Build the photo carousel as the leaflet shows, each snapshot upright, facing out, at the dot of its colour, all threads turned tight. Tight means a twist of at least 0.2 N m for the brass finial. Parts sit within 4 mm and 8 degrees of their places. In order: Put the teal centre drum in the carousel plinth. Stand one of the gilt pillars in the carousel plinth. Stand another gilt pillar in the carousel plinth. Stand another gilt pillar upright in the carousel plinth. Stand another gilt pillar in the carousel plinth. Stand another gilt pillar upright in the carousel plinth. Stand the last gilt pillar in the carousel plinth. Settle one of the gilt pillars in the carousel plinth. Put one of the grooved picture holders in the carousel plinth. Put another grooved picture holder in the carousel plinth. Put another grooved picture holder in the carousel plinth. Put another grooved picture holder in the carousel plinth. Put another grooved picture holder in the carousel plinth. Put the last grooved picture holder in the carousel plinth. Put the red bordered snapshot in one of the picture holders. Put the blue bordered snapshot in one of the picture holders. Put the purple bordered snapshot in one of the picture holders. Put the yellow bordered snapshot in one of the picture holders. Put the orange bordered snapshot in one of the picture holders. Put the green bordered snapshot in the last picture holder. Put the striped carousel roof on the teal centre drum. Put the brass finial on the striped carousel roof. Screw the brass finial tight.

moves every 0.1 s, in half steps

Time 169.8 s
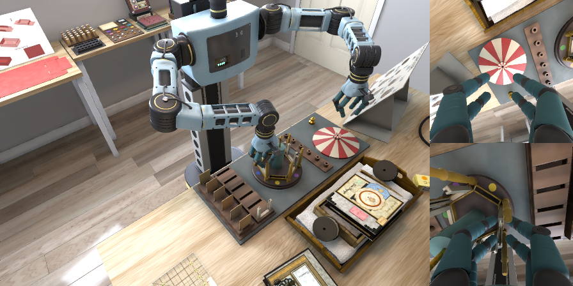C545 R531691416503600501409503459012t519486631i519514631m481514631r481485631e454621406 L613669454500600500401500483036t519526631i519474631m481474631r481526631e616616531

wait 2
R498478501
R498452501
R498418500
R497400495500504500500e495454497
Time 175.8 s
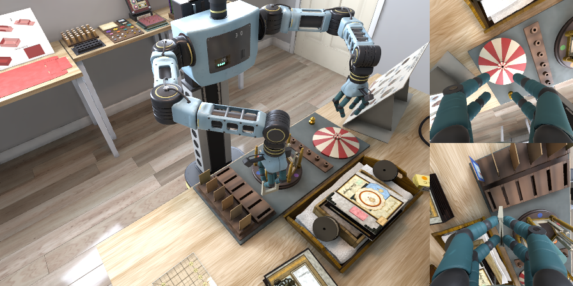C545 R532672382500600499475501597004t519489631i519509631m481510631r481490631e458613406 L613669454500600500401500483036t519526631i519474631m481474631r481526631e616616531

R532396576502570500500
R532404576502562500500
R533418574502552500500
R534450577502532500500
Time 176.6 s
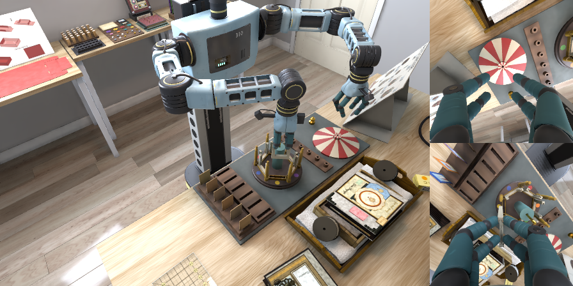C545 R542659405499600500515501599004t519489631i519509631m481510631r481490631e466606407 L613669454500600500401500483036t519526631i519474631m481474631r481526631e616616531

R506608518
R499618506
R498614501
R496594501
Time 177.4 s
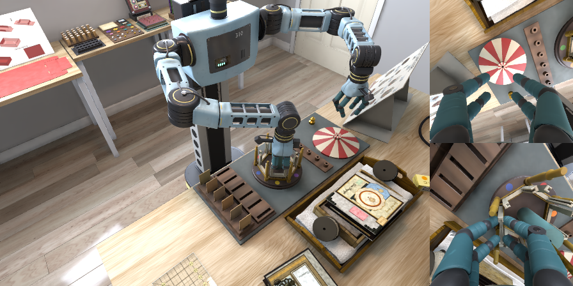C545 R543687407499600500515500599004t519489631i519509631m481510631r481490631e468619408 L613669454500600500401500483036t519526631i519474631m481474631r481526631e616616531

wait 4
R496500501
hold
R496504501500502498500
R496506499502502499500
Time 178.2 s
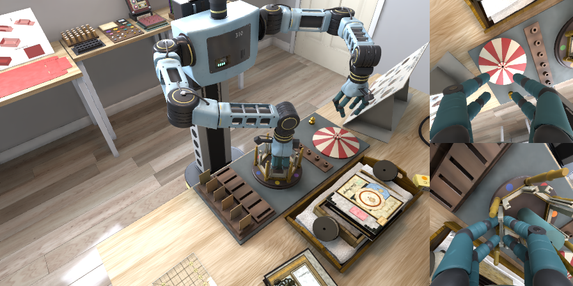C545 R543688407500600500515500599004t519489631i519509631m481510631r481490631e467619408 L613669454500600500401500483036t519526631i519474631m481474631r481526631e616616531

R496510499
R497512497504500499500
R498514500
R498514500
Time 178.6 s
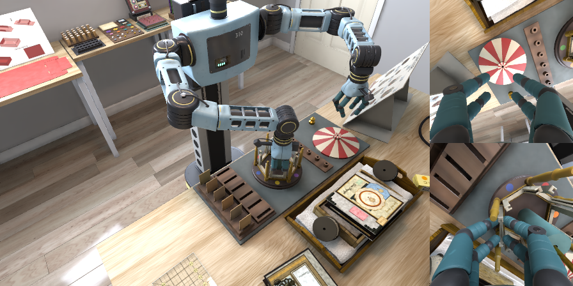C545 R543690407500600503515497599004t519489631i519509631m481510631r481490631e467620408 L613669454500600500401500483036t519526631i519474631m481474631r481526631e616616531

hold
R498504500
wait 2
Rt500503499i500493497m500495498r500506498
Rt500501499i500498499m500498499r500502499
Rt500499500i500501500m500501500r500499500
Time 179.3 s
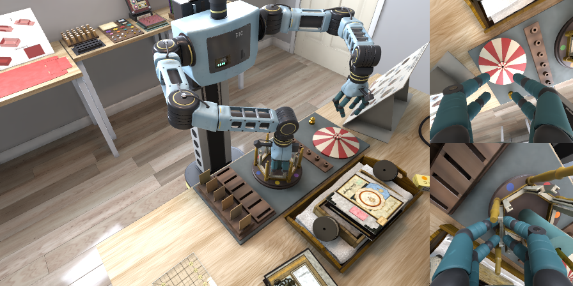C545 R543691406500600502515498599005t519488631i519510631m481510631r481489631e467621408 L613669454500600500401500483036t519526631i519474631m481474631r481526631e616616531

Rt500497500i500503500m500503500r500497500
hold
hold
Rt500501500i500503500r500498500
Rt500501500m500501500
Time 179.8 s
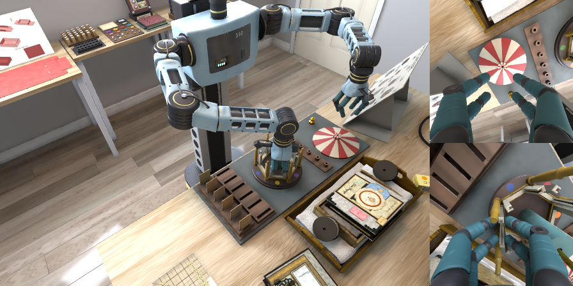C545 R543691406500600502515498599010t519486631i519512631m481513631r481487631e467621408 L613669454500600500401500483036t519526631i519474631m481474631r481526631e616616531

hold
Rt500499500m500501500
hold
hold
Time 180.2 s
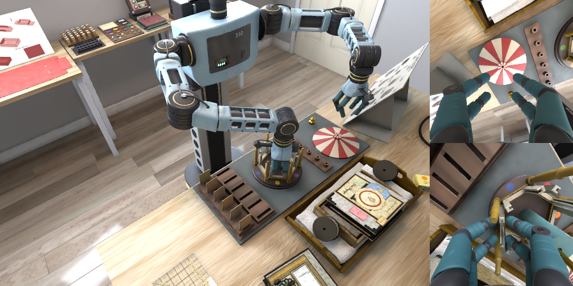C545 R543691406500600502515498599012t519486631i519514632m481514631r481486631e467621408 L613669454500600500401500483036t519526631i519474631m481474631r481526631e616616531

R498478501t500495500i500505499m500506500r500495500
R498454501
R498422501i500504500
R494406499502498500500m500502500
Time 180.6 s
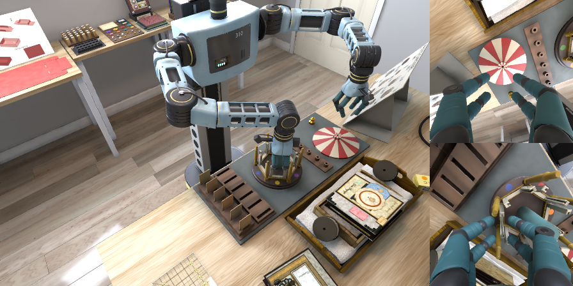C545 R543683406501600502515498599021t519481631i519519631m481519631r481482631e466618408 L613669454500600500401500483036t519526631i519474631m481474631r481526631e616616531

R479406495502492500500
R460420488500484500500
R435452479500474500500
R417482471500466500500
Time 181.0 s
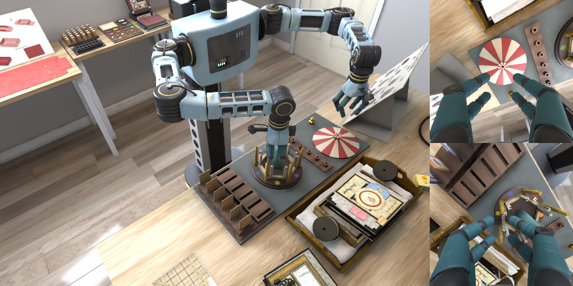C545 R536671404501600502505498600022t519481631i519519631m481519631r481481631e460612406 L613669454500600500401500483036t519526631i519474631m481474631r481526631e616616531

R400512464500460500500
R387528459498454500500
R381538457498452500500e396508504
R377540456498450501500
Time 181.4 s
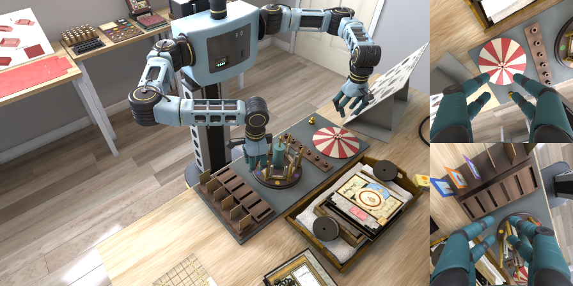C545 R520674398501600502482499598022t519481631i519519631m481519631r481481631e443614405 L613669454500600500401500483036t519526631i519474631m481474631r481526631e616616531

R378540459498450501500
R378540459498450501500
R386538461498454501500
R398536464500458502500
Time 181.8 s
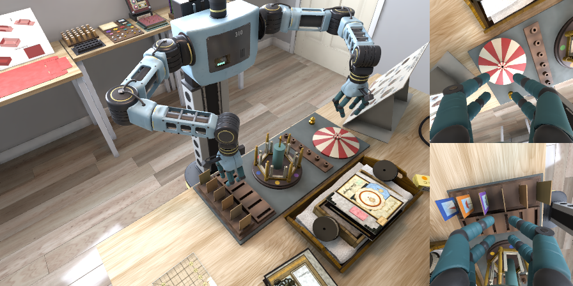C545 R497682390501600500452500588022t519481631i519519631m481519631r481481631e426615409 L613669454500600500401500483036t519526631i519474631m481474631r481526631e616616531

R424534474500468502500
R451532483500480502500
R477522492498490501500
R492512498
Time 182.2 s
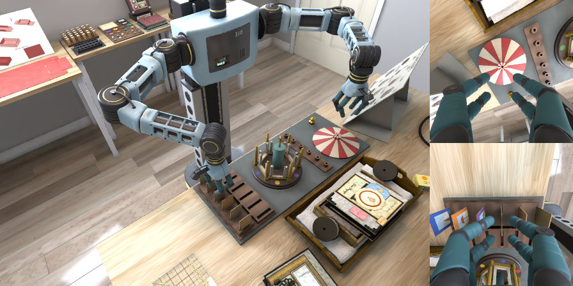C545 R489687386500600500441500581022t519481631i519519631m481519631r481481631e419616412 L613669454500600500401500483036t519526631i519474631m481474631r481526631e616616531

hold
R497500503500500500500
hold
hold
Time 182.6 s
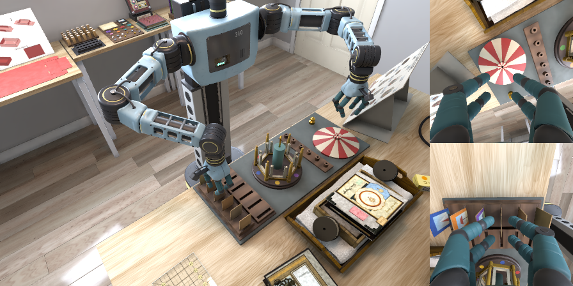C545 R489687387500600500441500581022t519481631i519519631m481519631r481481631e418617412 L613669454500600500401500483036t519526631i519474631m481474631r481526631e616616531

R500498502
hold
hold
hold
hold
R501498502
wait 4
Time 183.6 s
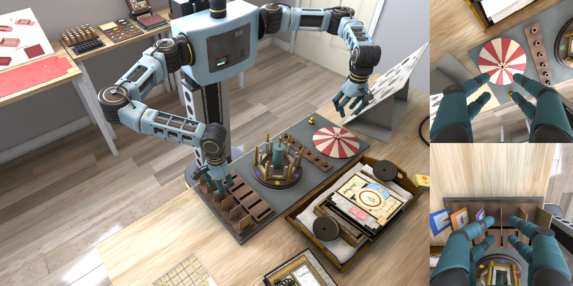C545 R489687387500600500441500581022t519481631i519519631m481519631r481481631e419617412 L613669454500600500401500483036t519526631i519474631m481474631r481526631e616616531

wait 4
R500512502t500504500i500495500m500496500r500505500
R499524504i500494500
R499532504t500504500m500496500r500505500
R499530504t500504500i500494500m500496500r500505500
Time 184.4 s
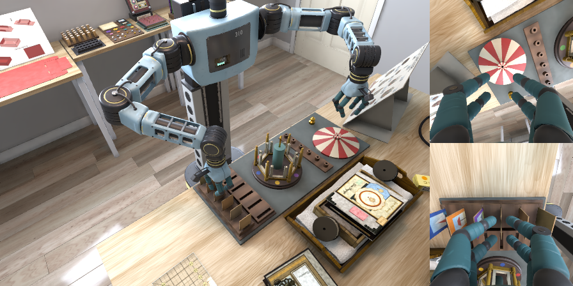C545 R489690387500600500441500581013t519485631i519514631m481516631r481485631e419618412 L613669454500600500401500483036t519526631i519474631m481474631r481526631e616616531

R500520502t500504500i500494500m500496500r500505500
R500510502t500504500i500494500m500496500r500505500
Rt500504500i500494500m500496500r500505500
Rt500504500i500494500m500496500r500505500
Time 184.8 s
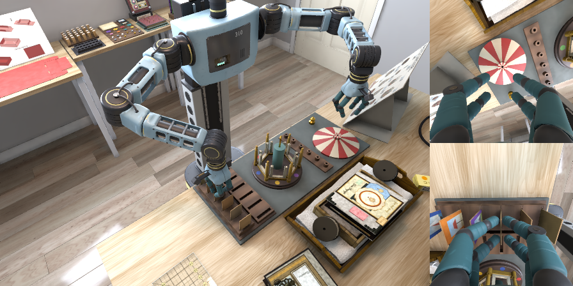C545 R489693387500600500441500581002t519489631i519508631m481511631r481491631e419618412 L613669454500600500401500483036t519526631i519474631m481474631r481526631e616616531

Rt500504500m500496500r500505500
Rt500504500i500499499m500496500r500501499
Rt500499500m500496500r500500499
Rt500502499i500494497m500498499r500505498
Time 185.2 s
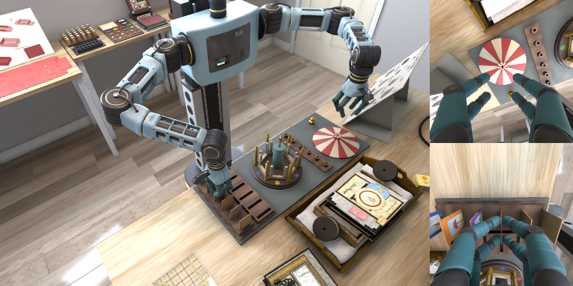C545 R489693387500600500441500581000t519492631i519508632m481508631r481492631e419618412 L613669454500600500401500483036t519526631i519474631m481474631r481526631e616616531

Rt500506497i500486494m500491496r500513495
Rt500512495i500480491m500485492r500520491
R500494502t500513494i500479489m500482490r500521489
R500488502
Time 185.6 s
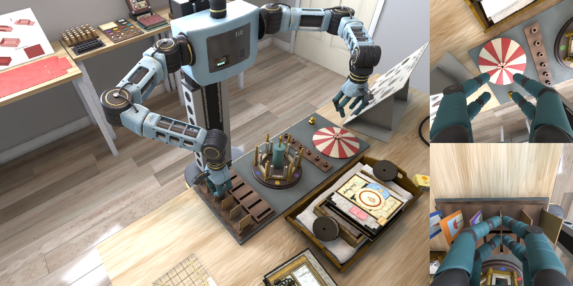C545 R489693387500600500441500581000t519493631i519506631m481507630r481494631e419618412 L613669454500600500401500483036t519526631i519474631m481474631r481526631e616616531

R500482502
R500480502
hold
R500492502
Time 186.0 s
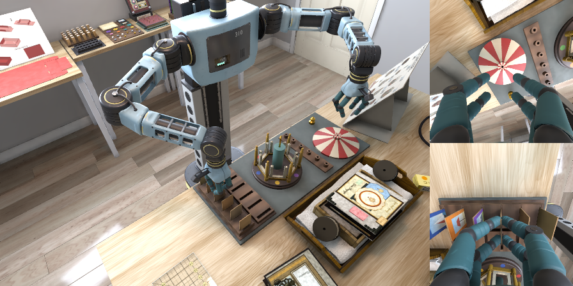C545 R489690387500600500441500581000t519493630i519506631m481507630r481494631e419618412 L613669454500600500401500483036t519526631i519474631m481474631r481526631e616616531

hold
hold
hold
R499478504
R505460505
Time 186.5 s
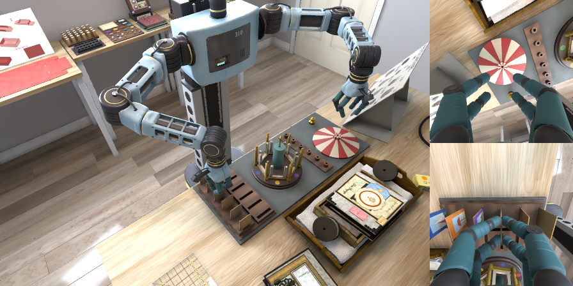C545 R489690387500600500441500581000t519493630i519506631m481507630r481494631e419617412 L613669454500600500401500483036t519526631i519474631m481474631r481526631e616616531

R523448516500498500500
R545448528500494500500e533482484
R573452547500490500500
R589450562500486500500
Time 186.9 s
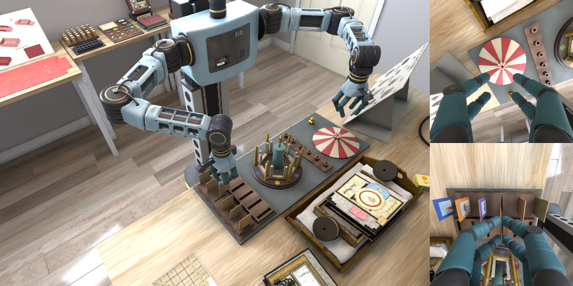C545 R496681391500600500439500579000t519493631i519506631m481507630r481494631e422615410 L613669454500600500401500483036t519526631i519474631m481474631r481526631e616616531

R599450575500486500500
R599448583500484500500
R593450590500484500500
R589450595500484498500
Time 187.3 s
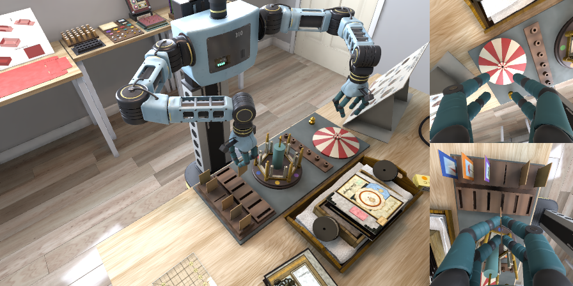C545 R512673404499600500432500573000t519493631i519506631m481507630r481494631e436612406 L613669454500600500401500483036t519526631i519474631m481474631r481526631e616616531

R584448598500484498500e589476492
R578450600502484499500 Le500498494
R567454600502486500500
R558466595502488500500
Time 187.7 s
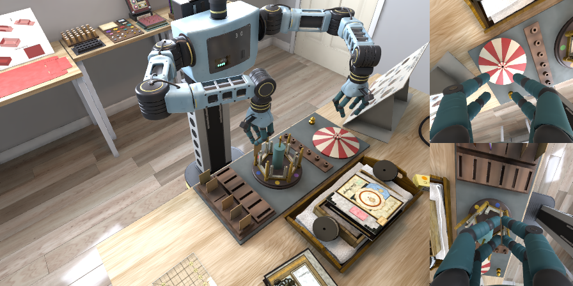C545 R526664420500600500426500567000t519493631i519506631m481507630r481494631e451608405 L613669454500600500401500483036t519526631i519474631m481474631r481526631e616616531

R544494577500490498500
R529522557500492498500
R514544533
R504550516
